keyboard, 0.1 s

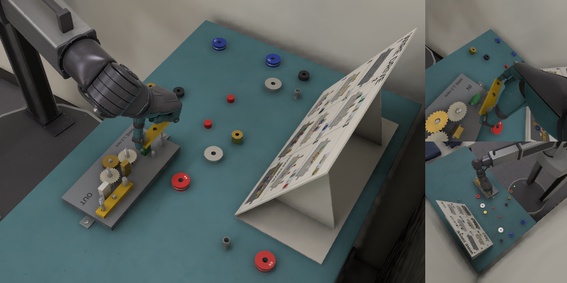R -113 795 691, -2 100 -3, 54 3 84, 55, tips 15 -6 123, 15 97 121, 7 32 71, -8 28 65, -17 31 57. Base. Camera 890, 1 77 63, 100 -1 0

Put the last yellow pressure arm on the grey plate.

> a1 f4 s3 q1 x15
